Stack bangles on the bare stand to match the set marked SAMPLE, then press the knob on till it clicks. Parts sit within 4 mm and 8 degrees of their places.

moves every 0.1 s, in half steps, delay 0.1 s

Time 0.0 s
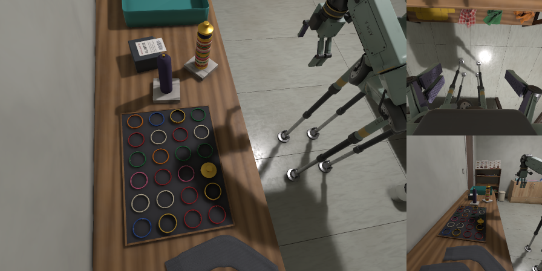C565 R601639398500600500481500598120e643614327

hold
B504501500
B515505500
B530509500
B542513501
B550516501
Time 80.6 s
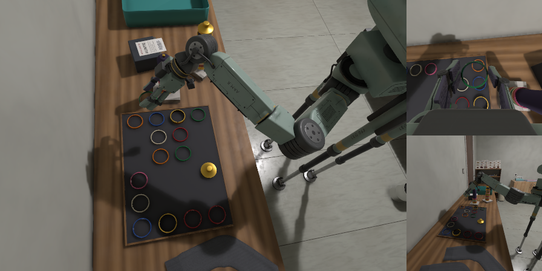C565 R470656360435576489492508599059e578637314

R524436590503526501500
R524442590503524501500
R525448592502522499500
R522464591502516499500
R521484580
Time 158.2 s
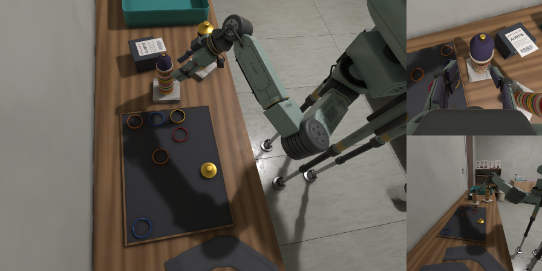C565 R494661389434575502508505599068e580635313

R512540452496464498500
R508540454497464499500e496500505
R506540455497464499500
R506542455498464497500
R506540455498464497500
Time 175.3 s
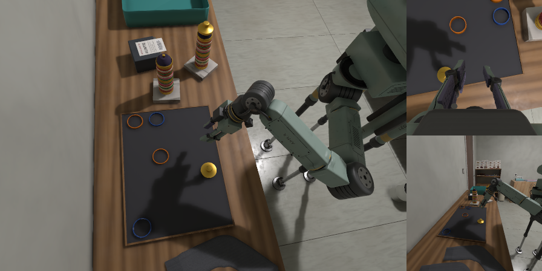C565 R521676333458591500503501600038e619652289

R537526419501496490500
R533520428500498493500
R525512447
R514504469
R507500484
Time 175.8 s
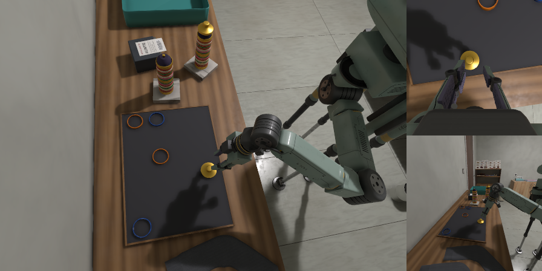C565 R529683312466594500499500600038e631657286

R503500494
R501500497
hold
hold
hold
R488510500
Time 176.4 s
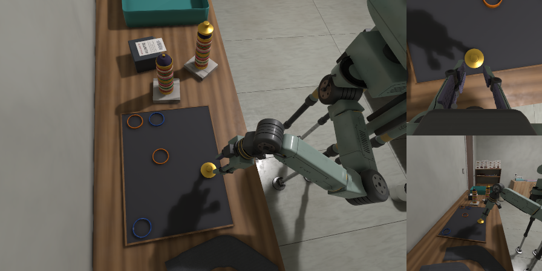C565 R530683310466594500499500600038e632658286

R476522498
R467536498500498500500
R465544499
R477538500
R495528499
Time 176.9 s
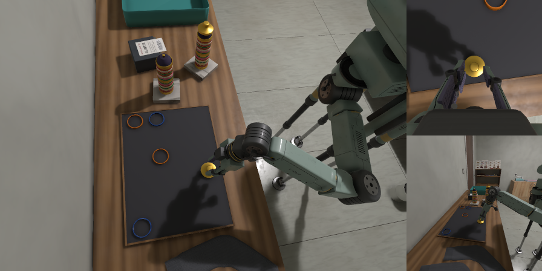C565 R524690310466594500498500600038e627660286

R500518500
R500510500
hold
hold
R500500500500500500476
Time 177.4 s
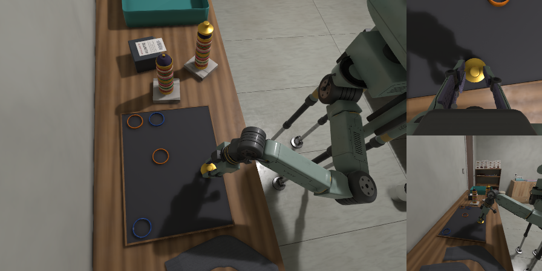C565 R523695309466594499498500600038e627663286

hold
hold
hold
hold
hold
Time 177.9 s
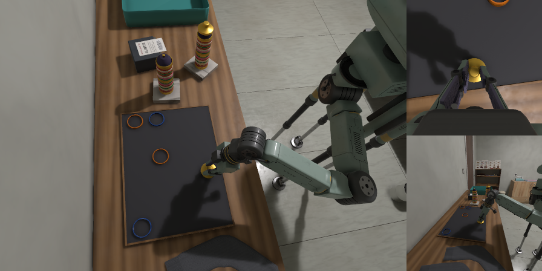C565 R523695309466594499498500600023e627663286

hold
hold
R501478502
R497452506
R485430527
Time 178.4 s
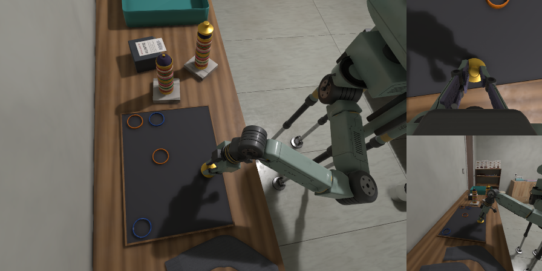C565 R523691310466594499498500600022e627662286

R474420547
R465424564
R460430574
R455436579
R455442581
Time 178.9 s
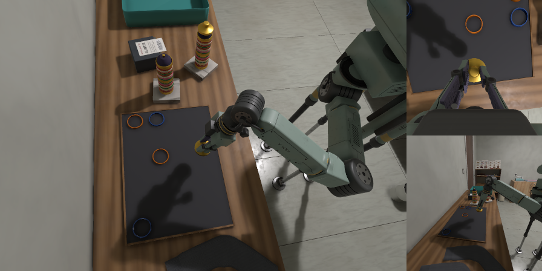C565 R515671325466594499498500600022e614648290

R455444581
R456444580e430462543
R456444580
R455444581
R455444581
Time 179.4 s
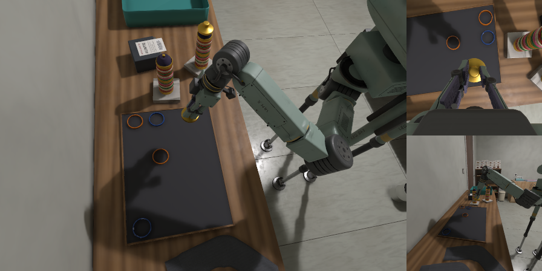C565 R503656348466594499498500600022e594635302

R456444583
R455444581
R455444581
R455446581
R454448584
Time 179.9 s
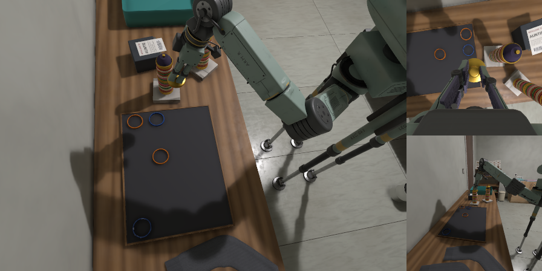C565 R490640371467594499498500600022e578624322

R454458584
R455466581
R463480568
R474494547
R483500526
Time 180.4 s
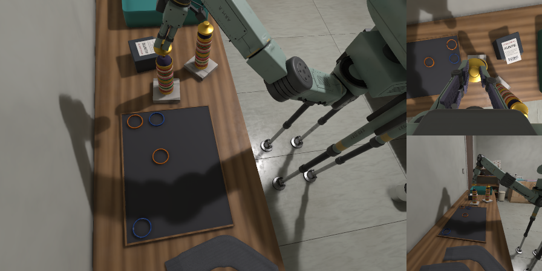C565 R480631392467594499498500600023e567617347

R490500515
R495500507
R498500504
hold
hold
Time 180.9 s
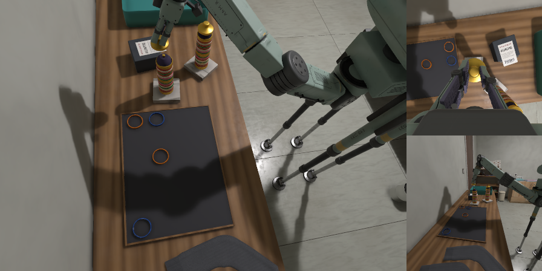C565 R477631396466594499498500600023e565616352

hold
R506516499
R512532500
R512538500
R509536499
R504528500
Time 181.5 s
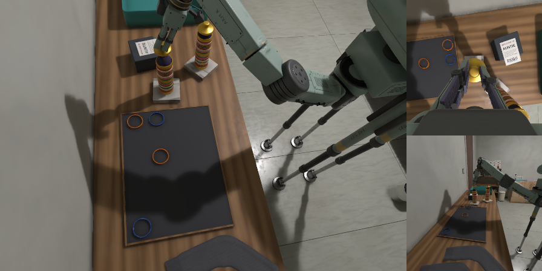C565 R480638395466594499498500600023e565619347

R502520499
R500516500
R500514500
R500512500
R500510500
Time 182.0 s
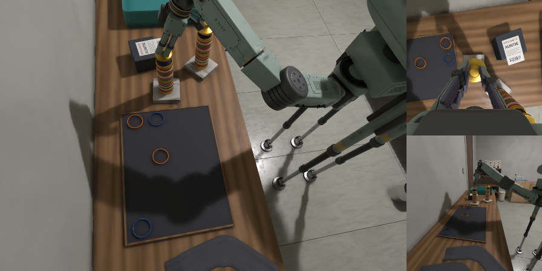C565 R480643395466594499498500600023e565622344

R500506500
hold
R500502500
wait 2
R500508500
R500514500
R500520500
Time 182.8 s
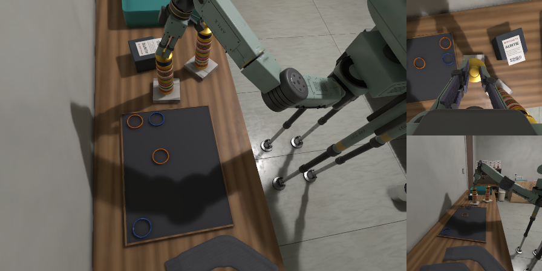C565 R480644395465594499498500600022e565622343

R498524501
R498528501
R499528498
R499530498
hold
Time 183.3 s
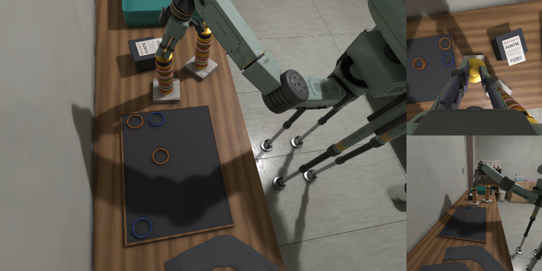C565 R480645396464593499498500600022e565623342

R497524499
R497524499500500496490
hold
hold
R497516499
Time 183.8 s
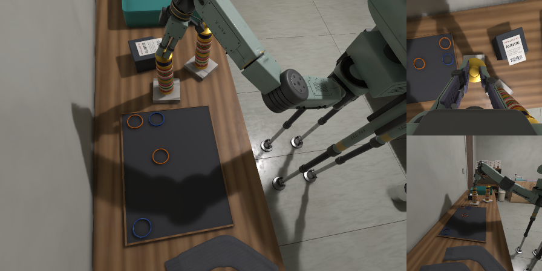C565 R480645396465594499499500600022e565623342

R497508499
R497502499
R497498499
R497496499
hold
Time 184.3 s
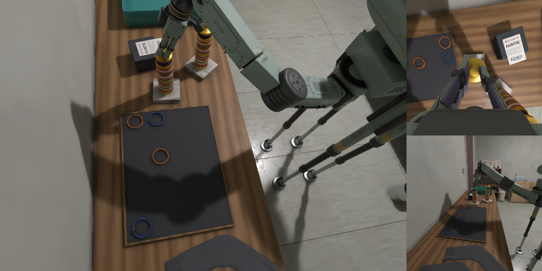C565 R480645396467594499499500600022e565623343

hold
hold
R500500500500500500500
hold
hold
hold
R500500500
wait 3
R500500500500500500520
hold
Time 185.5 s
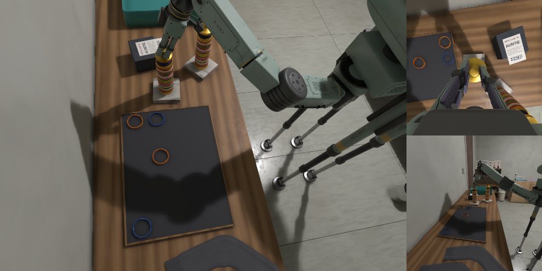C565 R480645396467594499499500600022e565622343

hold
hold
hold
hold
R500496500
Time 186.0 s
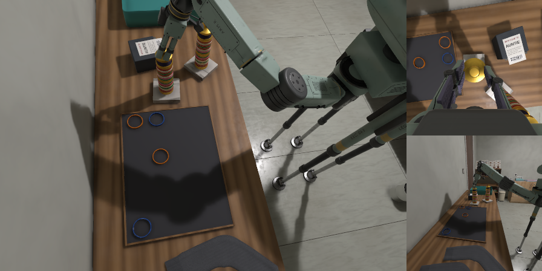C565 R480645396467594499499500600042e565622344

R502478499501500502500
R510460501
R532450503
R554448501
R574456501
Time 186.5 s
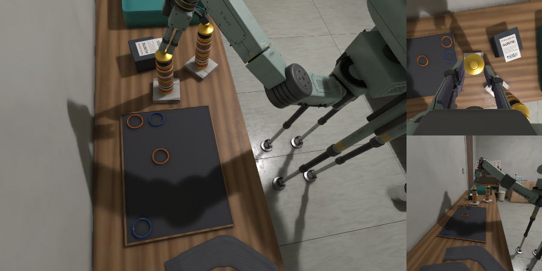C565 R485636396466594500499500600042e567619344

R584466502
R580474503
R570480501
R548486500
R528492500
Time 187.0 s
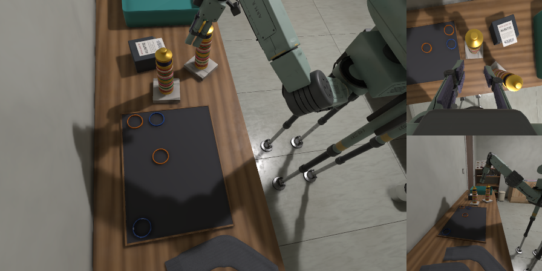C565 R505627396465594500499500600042e576613335

R512498500
hold
hold
hold
hold
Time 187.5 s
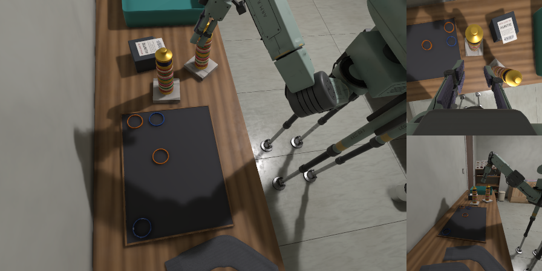C565 R507627396466594500499500600042e577612333

hold
hold
hold
hold
hold
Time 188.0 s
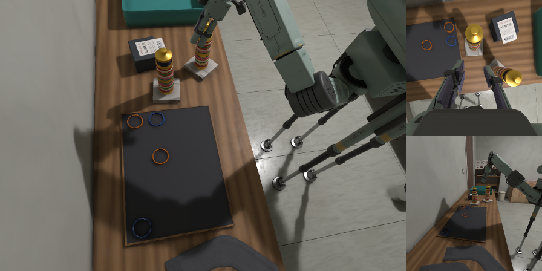C565 R507627396466594500499500600042e577612333

done
